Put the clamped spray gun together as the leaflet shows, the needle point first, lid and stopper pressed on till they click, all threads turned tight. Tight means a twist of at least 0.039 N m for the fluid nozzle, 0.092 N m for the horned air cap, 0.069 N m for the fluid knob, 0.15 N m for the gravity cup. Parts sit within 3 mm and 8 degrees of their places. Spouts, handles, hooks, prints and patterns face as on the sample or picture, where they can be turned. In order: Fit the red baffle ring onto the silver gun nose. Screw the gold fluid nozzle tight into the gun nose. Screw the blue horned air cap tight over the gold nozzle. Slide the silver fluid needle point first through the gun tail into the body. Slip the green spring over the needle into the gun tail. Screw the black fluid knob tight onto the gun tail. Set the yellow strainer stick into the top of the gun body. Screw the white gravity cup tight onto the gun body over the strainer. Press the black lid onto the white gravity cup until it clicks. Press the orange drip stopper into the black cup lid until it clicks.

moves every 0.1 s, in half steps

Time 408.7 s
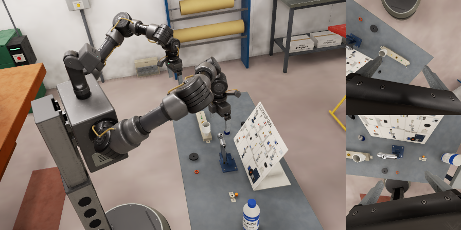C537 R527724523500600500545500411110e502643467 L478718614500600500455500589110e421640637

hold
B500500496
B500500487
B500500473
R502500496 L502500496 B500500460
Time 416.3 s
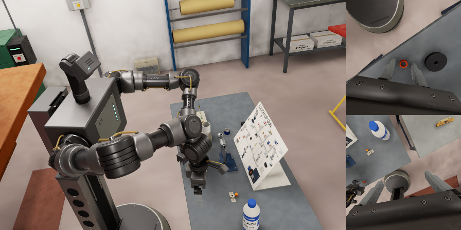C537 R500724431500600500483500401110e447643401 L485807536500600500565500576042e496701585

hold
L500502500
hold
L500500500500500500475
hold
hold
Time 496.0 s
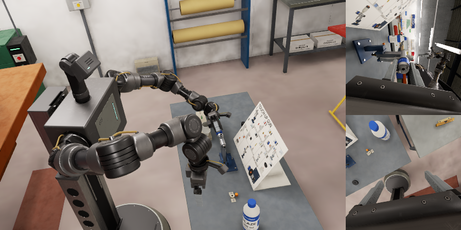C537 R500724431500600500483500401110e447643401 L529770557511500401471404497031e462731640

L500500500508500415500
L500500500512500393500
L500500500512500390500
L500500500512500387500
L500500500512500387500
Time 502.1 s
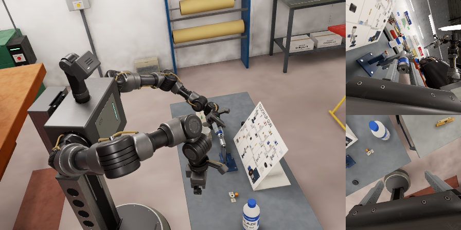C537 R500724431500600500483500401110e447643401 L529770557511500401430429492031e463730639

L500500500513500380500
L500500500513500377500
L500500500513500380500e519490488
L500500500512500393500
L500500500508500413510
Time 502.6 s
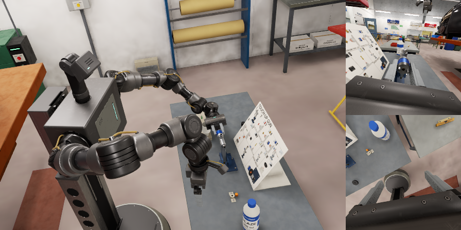C537 R500724431500600500483500401110e447643401 L529770557511500401403522489031e467727637

L500500500506500448509
L500500500500500486500
L500500500496500542500
L500500500490500589500
L499498501488500616500
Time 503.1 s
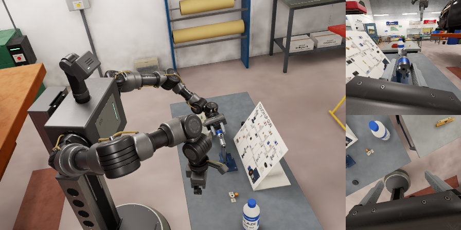C537 R500724431500600500483500401110e447643401 L530770557511500401402517489040e467727637

L497500500485500621500
L500500500487500623500
L500500500488500621500
L500498500487500620500
L499500499487500617500
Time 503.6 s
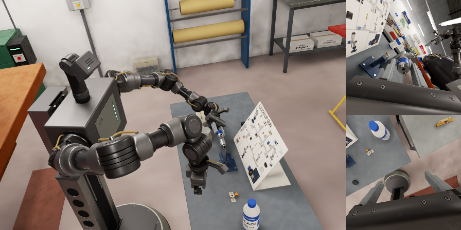C537 R500724431500600500483500401110e447643401 L529770557511500401437423493040e463730640

L500500500488502607500
L500500500490502589485
L500500500496500554500
L500500500498500513500
L500500500506500456500
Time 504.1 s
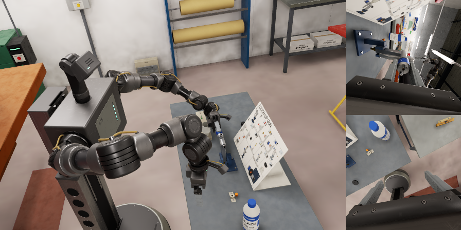C537 R500724431500600500483500401110e447643401 L529770557511500401492400500031e462732640

L500500500510500408500
L500500500512498384493
L500500500512498379504
L500500500513500377500
L500500500515500379500
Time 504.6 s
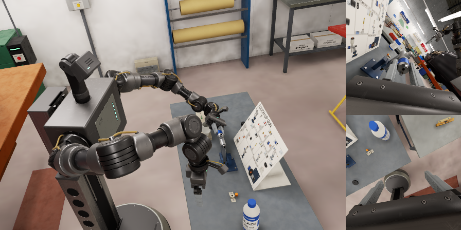C537 R500724431500600500483500401110e447643401 L529770557511500401417445491030e464729639

L500500500513500377500
L500500500512500382500e517492486
L500500500512500393500
L500500500510500411500
L500500500506500448500
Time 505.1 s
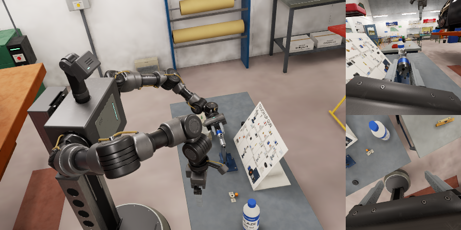C537 R500724431500600500483500401110e447643401 L529770557511500401407536490030e468727637

L500500500502500479500
hold
hold
L500500500500500500510
hold
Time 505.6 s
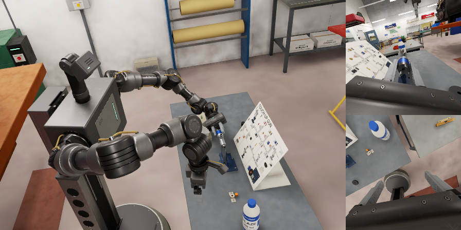C537 R500724431500600500483500401110e447643401 L529770557511500401411545490034e468727636

hold
hold
L500500500500500508500
L500500500494500547500
L500500500489500590500
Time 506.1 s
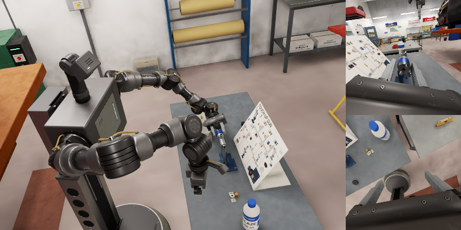C537 R500724431500600500483500401110e447643401 L529770557511500401404526489040e468727637

L499500501488500616500
L499498501488500621500
L500498500487500623500
L500500500487500623500
L500500500487500620500
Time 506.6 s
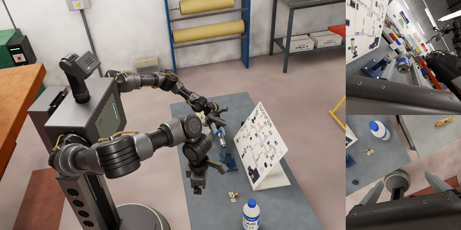C537 R500724431500600500483500401110e447643401 L529770557511500401429430492040e464730639

L499500499488500618500
L499500499488500607500
L500498500489500590484
L500500500494500555500
L500500500498500513500
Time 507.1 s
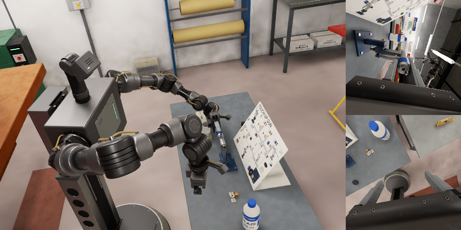C537 R500724431500600500483500401110e447643401 L529770557511500401493400500031e461732640

L500500500506500456500
L500500500511500410500
L500500500513500383493
L500500500513500377504
L500500500513500377500
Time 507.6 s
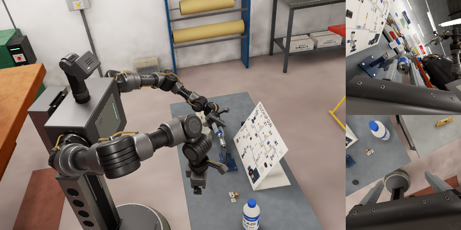C537 R500724431500600500483500401110e447643401 L529770557511500401423437492031e463730639

L500500500513500377500
L500500500512500379500
L500500500512500382500e519488488
L500500500510498394500
L500500500511500413510
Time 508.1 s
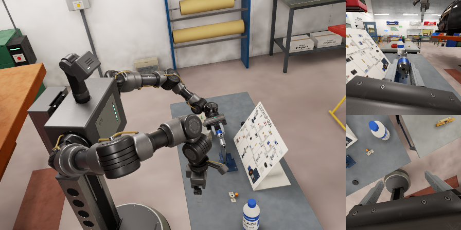C537 R500724431500600500483500401110e447643401 L529770557511499401405529489038e467727637

L500500500507500446509
L500498500502500484500
L499500499494500544500
L500500500489500590500
L500500500488500616500
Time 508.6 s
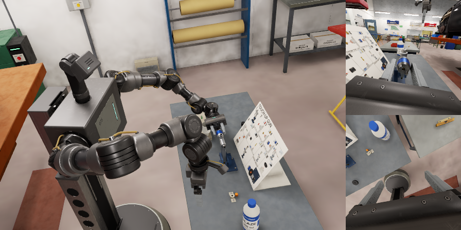C537 R500724431500600500483500401110e447643401 L529770557511500401401506489040e467727637

L500500500488500621500
L500500500487500620500
L500500500487500623500
L500500500487500623500
L499498501487500620500
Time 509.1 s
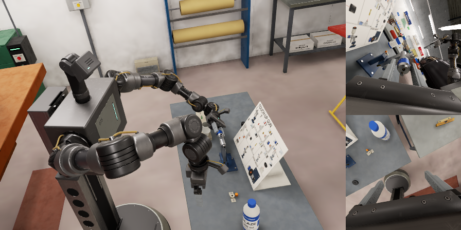C537 R500724431500600500483500401110e447643401 L530770557511500401445417494040e464730639

L497500500488500607500
L500498500490500589485
L500500500496500554500
L500500500498500513500
L499500499506500456500
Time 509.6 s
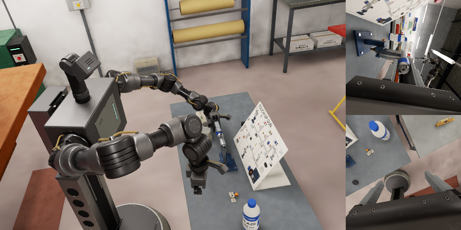C537 R500724431500600500483500401110e447643401 L529770557511500401489401499030e462732640

L499500499510500408500
L499500499512500384500
L500500500512500379494
L500500500513500377500
L500500500513500380500
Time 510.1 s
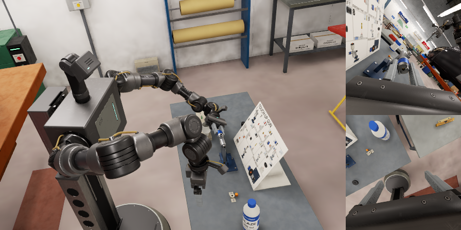C537 R500724431500600500483500401110e447643401 L529770557511500401412454490030e464729639

L500500500513500380500
L500500500513500380500
L500500500512500390500e519490485
L500500500510500411500
L500500500506500448500
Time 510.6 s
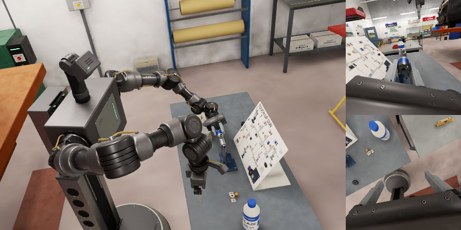C537 R500724431500600500483500401110e447643401 L529770557511500401409541490030e468727637

hold
L500500500500500497500
hold
hold
L500500500500500500510
hold
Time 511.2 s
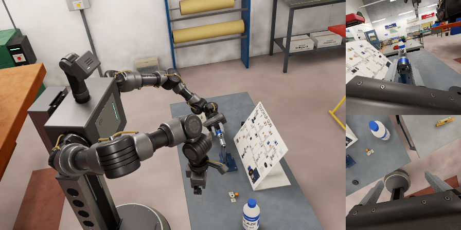C537 R500724431500600500483500401110e447643401 L529770557511500401411545490037e468727636

hold
hold
L499500499496500525500
L499500499491500569500
L500500500488500604500
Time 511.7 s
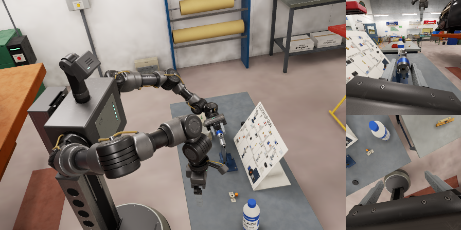C537 R500724431500600500483500401110e447643401 L529770557511499401402517489040e467727637

L500498500488500618500
L500500500488500621500
L500500500487500620500
L500500500485500621500
L500498500487500620500
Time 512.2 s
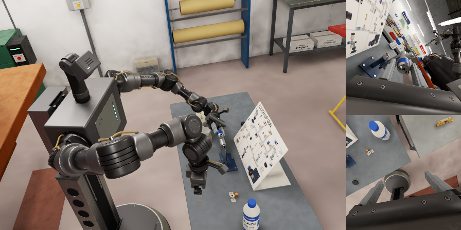C537 R500724431500600500483500401110e447643401 L529770557511499401437423493040e464730639

L500498500488502616500
L499500501490502600500
L500500500492500571484
L500500500496500537500
L500498500502500484500
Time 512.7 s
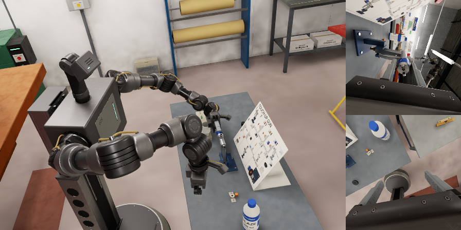C537 R500724431500600500483500401110e447643401 L529770557511500401493400500031e462732639

L500500500508500429500
L500500500512500393500
L500500500513498380500
L500500500512498379500
L500500500513500377500
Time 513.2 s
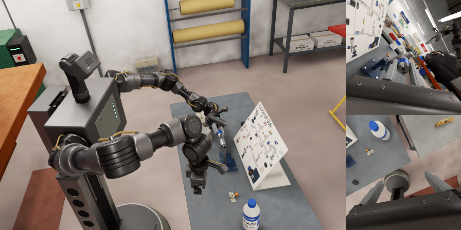C537 R500724431500600500483500401110e447643401 L529770557511499401417445491031e464730639

L500500500513500377500
L500500500513500380500
L500500500513500389500
L500500500511500401500
L500500500508500429510
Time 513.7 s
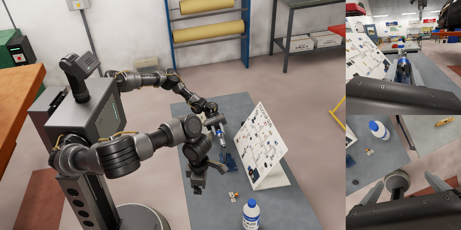C537 R500724431500600500483500401110e447643401 L529770557511500401407536490031e467727637

L500500500504500463509
hold
hold
L500500500496500525500
L499500499492500571500
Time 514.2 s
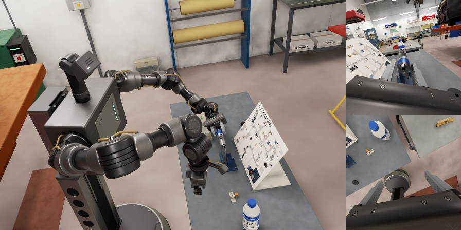C537 R500724431500600500483500401110e447643401 L529770557511500401407534490040e467727637

L499500499488500604500
L500500500487500620500
L500500500488500621500
L500500500488500621500
L500498500487500620500
